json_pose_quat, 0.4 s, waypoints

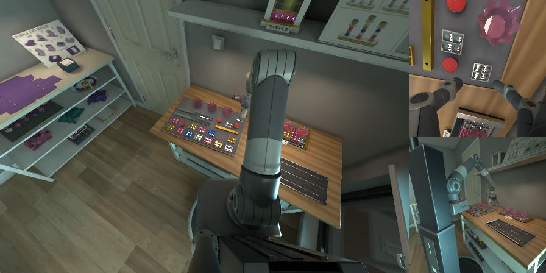R 662 -108 81, 0 0 -100, 97 -23 -1, 58, tips 0 -42 176, 30 125 157, 0 39 178, -30 125 157. Camera 9 157 824, 53 0 -85, 1 -100 0
{"arm": {"position": [0.662, -0.108, 0.081], "rotation": [0.003, -0.784, -0.621, 0.001], "gripper": 0.058, "thumb": [0.000, -0.042, 0.176], "index": [0.030, 0.125, 0.157], "middle": [0.000, 0.039, 0.178], "ring": [-0.030, 0.125, 0.157]}}

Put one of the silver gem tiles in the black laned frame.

{"arm": {"position": [0.672, -0.109, 0.069], "rotation": [-0.002, -0.822, -0.569, 0.002], "index": [0.030, 0.124, 0.157], "middle": [0.000, 0.040, 0.178], "ring": [-0.030, 0.124, 0.157]}}
